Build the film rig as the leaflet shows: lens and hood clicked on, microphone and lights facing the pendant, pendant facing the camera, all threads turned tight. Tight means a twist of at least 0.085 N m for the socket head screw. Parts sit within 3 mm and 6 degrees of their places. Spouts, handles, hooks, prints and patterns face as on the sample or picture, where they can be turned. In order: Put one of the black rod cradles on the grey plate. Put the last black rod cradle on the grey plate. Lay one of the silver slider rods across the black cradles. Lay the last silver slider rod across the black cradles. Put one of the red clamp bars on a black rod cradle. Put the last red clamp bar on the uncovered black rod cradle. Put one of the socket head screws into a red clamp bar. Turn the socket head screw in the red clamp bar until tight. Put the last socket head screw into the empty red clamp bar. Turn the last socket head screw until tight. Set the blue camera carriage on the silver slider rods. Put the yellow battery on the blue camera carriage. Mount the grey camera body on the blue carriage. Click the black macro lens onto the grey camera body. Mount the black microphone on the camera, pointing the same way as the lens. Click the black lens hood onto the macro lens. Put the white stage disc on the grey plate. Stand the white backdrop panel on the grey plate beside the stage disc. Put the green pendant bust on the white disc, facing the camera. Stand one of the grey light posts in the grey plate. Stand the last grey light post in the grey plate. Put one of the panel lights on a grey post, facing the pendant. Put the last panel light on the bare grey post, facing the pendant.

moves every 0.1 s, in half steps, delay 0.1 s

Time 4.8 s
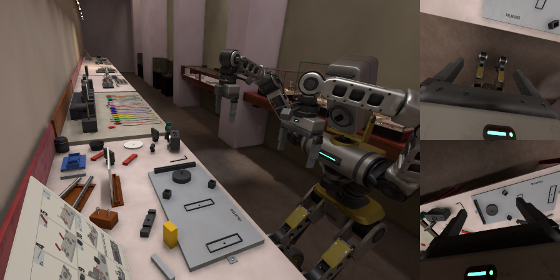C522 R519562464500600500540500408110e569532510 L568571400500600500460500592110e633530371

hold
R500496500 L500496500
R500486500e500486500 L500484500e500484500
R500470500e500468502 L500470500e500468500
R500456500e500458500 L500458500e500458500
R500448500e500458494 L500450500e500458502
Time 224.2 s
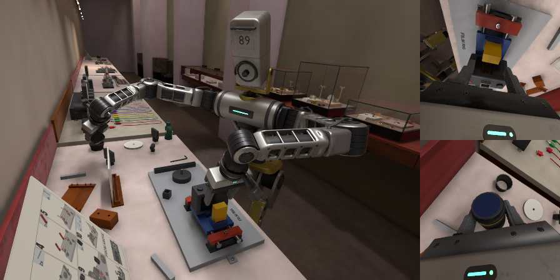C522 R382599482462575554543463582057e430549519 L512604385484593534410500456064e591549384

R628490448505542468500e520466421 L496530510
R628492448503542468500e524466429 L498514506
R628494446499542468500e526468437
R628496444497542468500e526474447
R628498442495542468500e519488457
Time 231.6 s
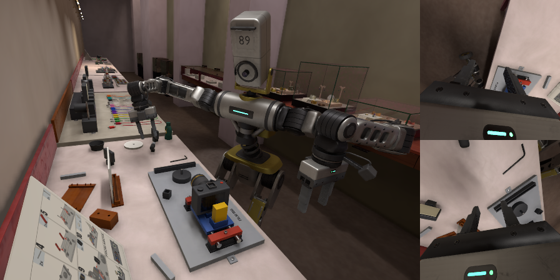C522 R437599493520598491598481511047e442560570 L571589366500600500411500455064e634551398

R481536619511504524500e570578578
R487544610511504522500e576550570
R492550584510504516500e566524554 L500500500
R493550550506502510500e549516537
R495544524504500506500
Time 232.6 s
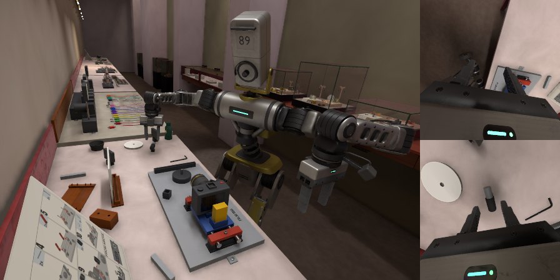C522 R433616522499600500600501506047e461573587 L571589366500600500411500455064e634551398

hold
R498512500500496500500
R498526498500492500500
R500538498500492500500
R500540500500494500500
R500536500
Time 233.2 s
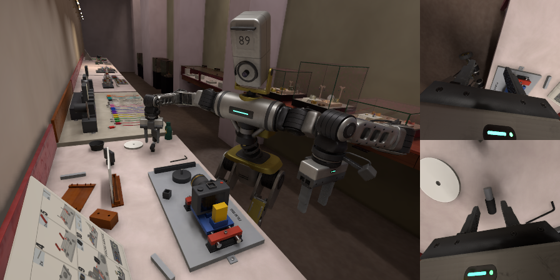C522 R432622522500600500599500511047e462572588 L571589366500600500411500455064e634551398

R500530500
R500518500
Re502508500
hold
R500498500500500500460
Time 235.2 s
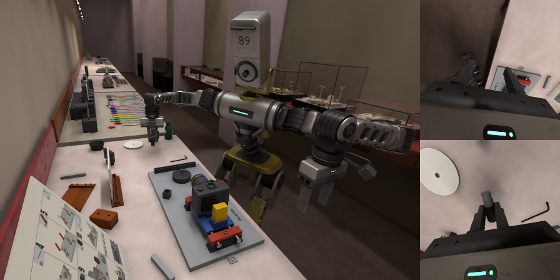C522 R434615519499600499598501520021e460572587 L571589366500600500411500455064e634551398

R546424423500440500500
R550434415500432500500
R550444413500430500500
R553454411500430498500
R553460411500432498500e453426405
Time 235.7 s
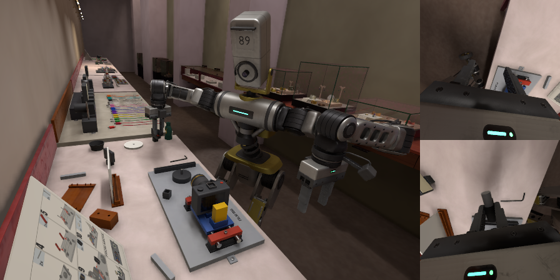C522 R448596495499600500565500576021e439556565 L571589366500600500411500455064e634551398

R553464411500432498500e463426401
R551466411498430500500e475432397
R553472411498430500500
R551474411498432500500
R553476411500432498500
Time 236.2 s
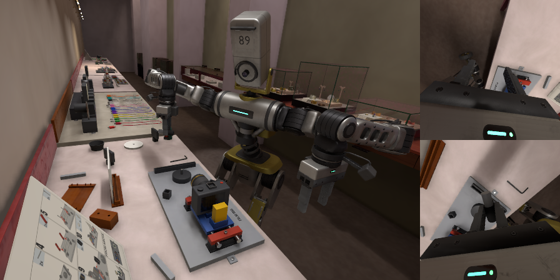C522 R462587471499600500506500600021e432538536 L571589366500600500411500455064e634551398

R553478411500430500500
R553478411498430500500
R551480411498430500500
R550484413500430500500e529482403
R550486413500430500500
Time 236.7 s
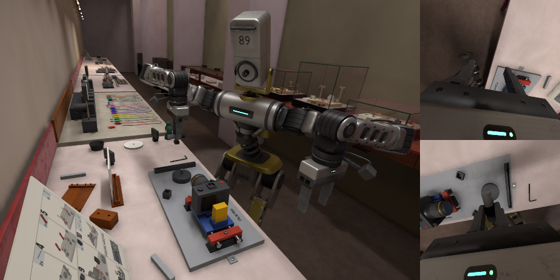C522 R475582450500600500449500586021e435533513 L571589366500600500411500455064e634551398

R553486411498432500500
R553488411498432500500
R550490413500430500500
R550494413500430500500
R550496413498430500500
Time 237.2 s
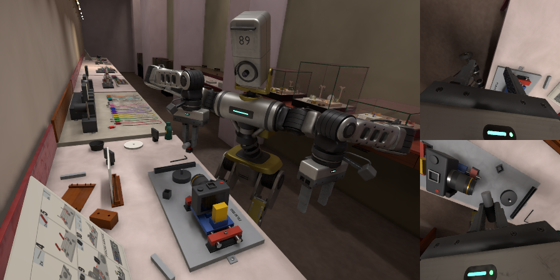C522 R491579424500600501405500531021e451532482 L571589366500600500411500455064e634551398

R551498411498430500500
R550502413498430500500
R546508417498434500500
R542514423498440500500
R534524441498454500500
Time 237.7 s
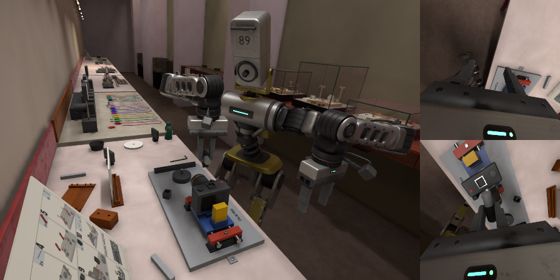C522 R504580401500600501405501470021e471537464 L571589366500600500411500455064e634551398

R521530459498468502500
R509530478498484502500
R500526492500494500500
R498516500
hold
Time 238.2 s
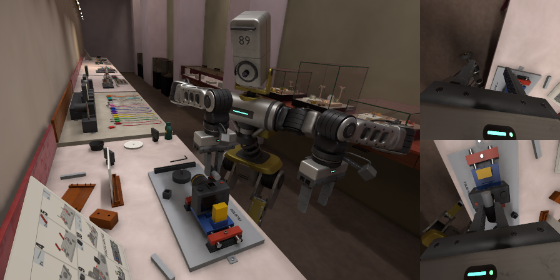C522 R507587395500600500411500455021e477541460 L571589366500600500411500455064e634551398

hold
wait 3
R502506500
R502512500
R502516500
R500516500
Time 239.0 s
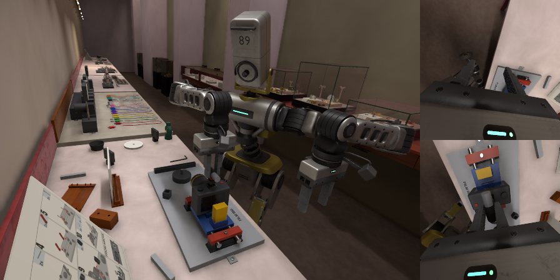C522 R507589395500600500410500456021e476542460 L571589366500600500411500455064e634551398

R500518500
R498518500
R500512500
hold
hold
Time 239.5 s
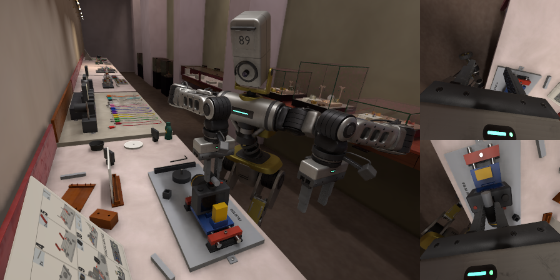C522 R507591395500600500410500456021e476543460 L571589367500600500411500455064e634551398

R500500500
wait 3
R500504500500500500518
hold
R500496500
R500480500
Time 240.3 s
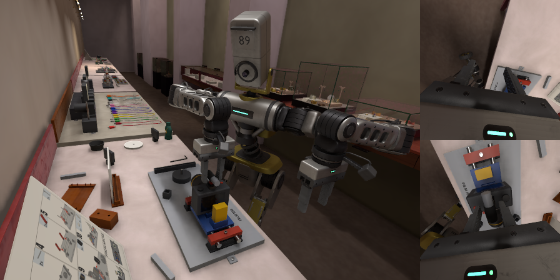C522 R507591395500600500410500456039e476543460 L571589366500600500411500455064e634551398

R500462502
R496454504
R482458515502500500500
R461468531504498502500
R439478548506496504500
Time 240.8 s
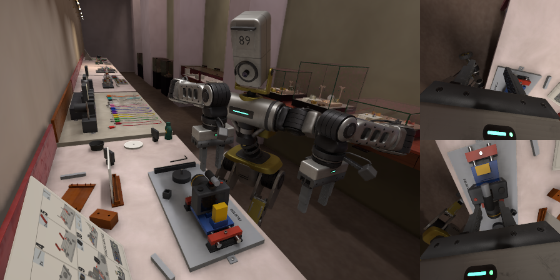C522 R503581399499600501411500455039e473538462 L571589366500600500411500455064e634551398

R422484564508496504500
R412490574508496504500
R408494577510494504504e424480568
R406498579510494504500e432478572
R406500577510496504507e440482572
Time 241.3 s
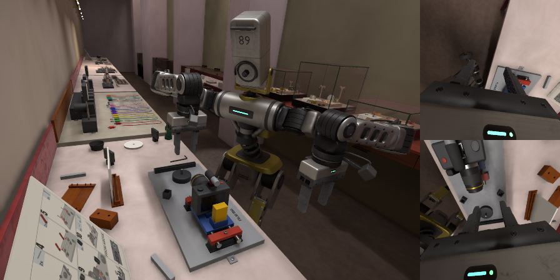C522 R480579418495600508413500451043e453534479 L571589366500600500411500455064e634551398

R404504577510496506500e446490572
R406504577510494506506e454482577
R406506577510494506500e460486577
R406508577510496504506e464494577
R406510577510496504500e472492577
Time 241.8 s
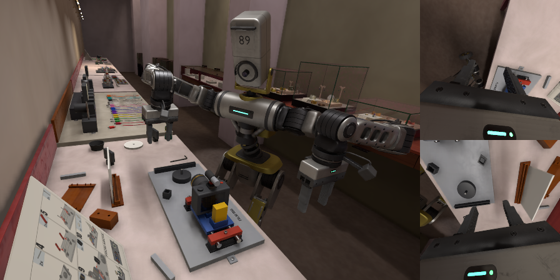C522 R455580439490598516415500447062e440531500 L571589366500600500411500455064e634551398

R406510577510496506506e476494575
R406512577510496506500
R406514577510494506505
R406516577508494506500
R408516577508496506506
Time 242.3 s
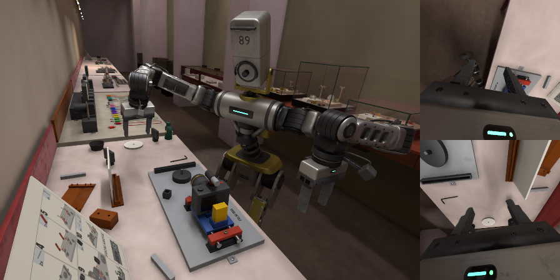C522 R429584460484596523418500443073e434534520 L571589366500600500411500455064e634551398

R408518575510496506500
R406520575510494506507e494518558
R406522575508494508500e496516556
R408522575508496508507
R410526575508496506500
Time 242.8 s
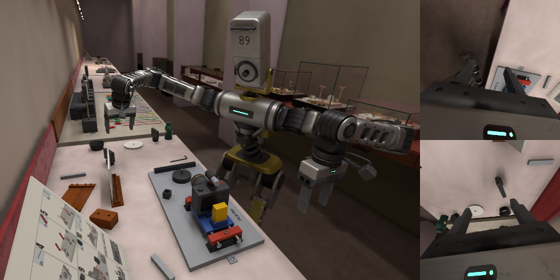C522 R406589479478593529420500440093e432539533 L571589366500600500411500455064e634551398

R410528575508496506504
R410532575508496506500
R410536573508494506500
R412540572508494508500
R416546570506496508500
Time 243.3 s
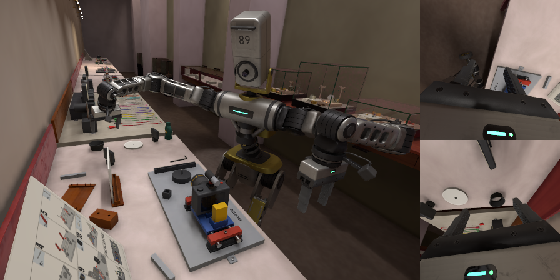C522 R380599502471589535423500436097e432547544 L571589366500600500411500455064e634551398

R422552564506496506500
R432558556506496504500
R451558541
R469554525
R484540514500500502500
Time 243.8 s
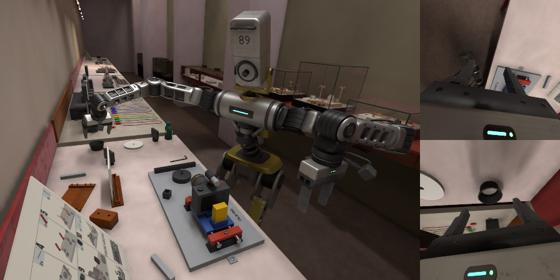C522 R364614515468587538425501434097e431553545 L571589366500600500411500455064e634551398

R490526508
hold
R500504500
hold
hold
R500500500
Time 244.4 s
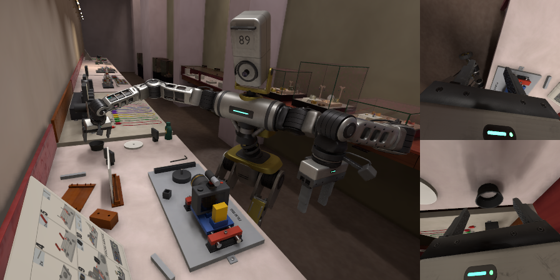C522 R363617516467587538425500434097e431554545 L571589366500600500411500455064e634551398

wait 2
R496508504
R494518510
R492528514
R488532516
R486534516
R488532514
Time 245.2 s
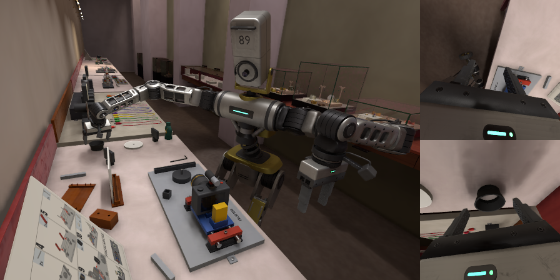C522 R360623519467587538425500434097e431556544 L571589366500600500411500455064e634551398

R490528512
R492522510
hold
hold
R500500500
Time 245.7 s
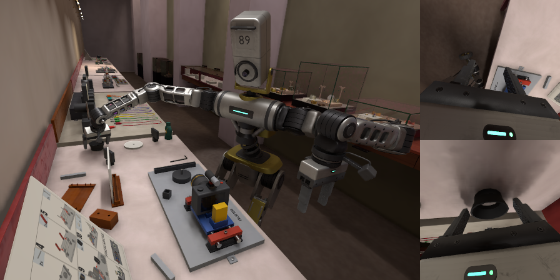C522 R358629522467587538425500434097e430558543 L571589366500600500411500455064e634551398

R500500500500500500460
R500500500500500500460
R500500500500500500460
R500500500500500500490
R500500500500500500490
R500500500500500500490
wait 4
R500488500 L494492502
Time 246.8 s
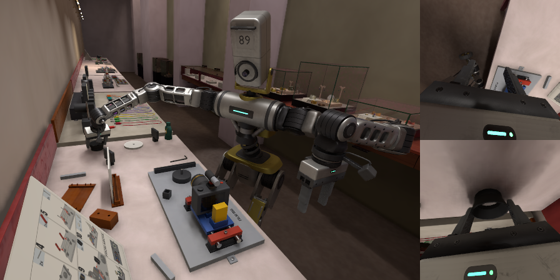C522 R358629522467587538425500434072e430558543 L571589366500600500411500455064e634551398

R502476498 L482482503504500502500
R514462492498504496500 L456476509508500504500
R532454483498508488500 L430478516512500506500
R561454466499514478500 L401486521518500509500
R587460450497518472500 L383494525520500511500
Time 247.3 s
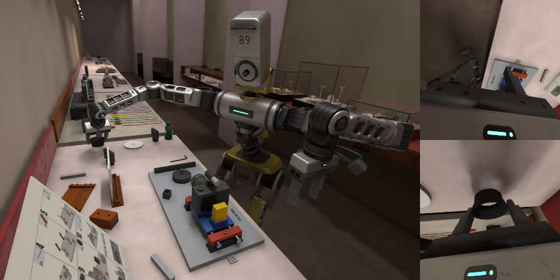C522 R363620519474589538422504437072e431555544 L560585369497600507411500455064e623545393

R604470441495522466500 L375502528522500511500
R612478437493526462500 L375508530522500511500e409484473
R616482431489528462500e497490480 L377518531522500513500e411492479
R618486429487526462500e498492486 L383528531520500513500e416502484
R618488429485526462500e498496490 L405540529516500508500
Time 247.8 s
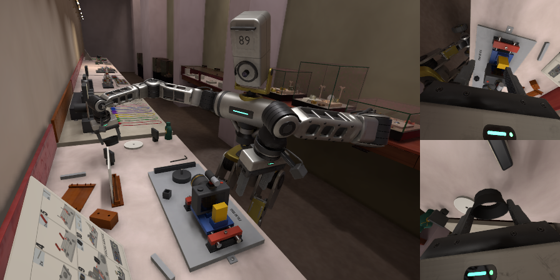C522 R389614504507594534415524452072e430552541 L530586376488596525411501455064e604542387

R618492427485526462500 L431550526510500506500
R616494427483526464500 L461554521506500504500
R616494425481526465500 L483552518
R616494425479528465500 L491552520
R614496423479528467500 L493550520
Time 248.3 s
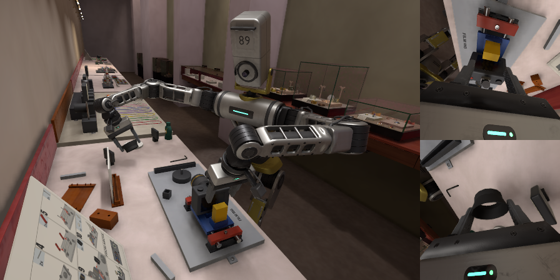C522 R423611483546588512418547467072e430554540 L513600383484593534410501456064e592548384

R612498421477528467500e502508510 L494540514
R612496421475526469500 L496530510
R610496421473526471500
R608498421473526471500 L500504502
R606498419473526473500
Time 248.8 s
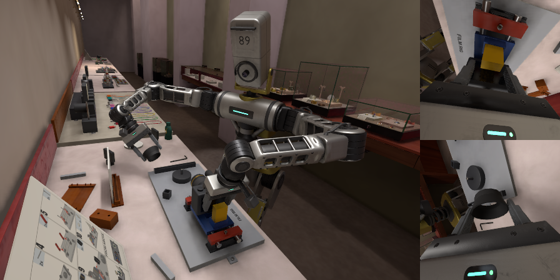C522 R453610463568571482427562473072e430558542 L512608386484593534410501456064e591551383

R604498417471526475500
R602498417471526477500e497520482
R600498419471526479500e497524472
R596498419473524481500e495528460
R588500420474520485500
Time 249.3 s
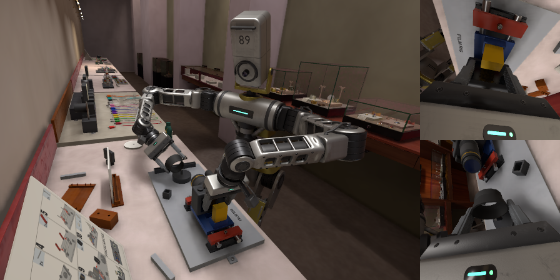C522 R480609441573548451434570471072e429564535 L512608386484593534410500456064e591550383

R568500430480516489500
R550498443486512494500
R531500459
R517502470498502498500
R506502484
